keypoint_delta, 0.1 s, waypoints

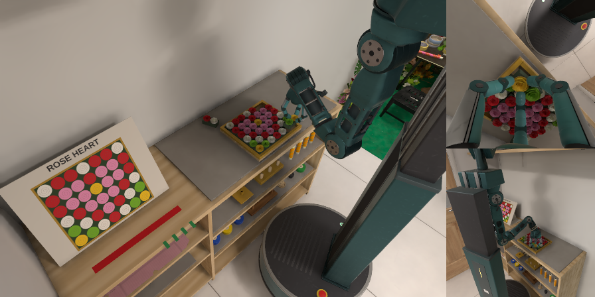R 294 879 938, 0 100 0, -53 0 -85, 26, tips 0 -22 152, 19 11 152, -18 10 152. Base. Camera 1731, 0 76 65, 100 0 0

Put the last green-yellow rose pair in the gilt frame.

R495515500493501487508501512t500511495i483492492m512494495 B500500500
